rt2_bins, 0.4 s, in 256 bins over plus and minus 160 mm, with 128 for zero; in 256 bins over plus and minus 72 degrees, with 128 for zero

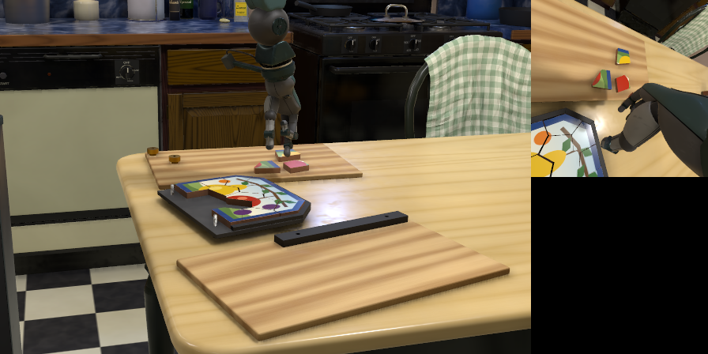R 449 252 834, -8 -41 -91, 48 79 -39, 38, tips 15 10 125, 15 84 125, 6 43 74. Base. Camera 409 -1138 1198, 1 96 -29, 100 0 2

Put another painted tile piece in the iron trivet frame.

0 145 170 128 155 128 86 153 128 128 128 128 128 128 128 128 128 128 128 128
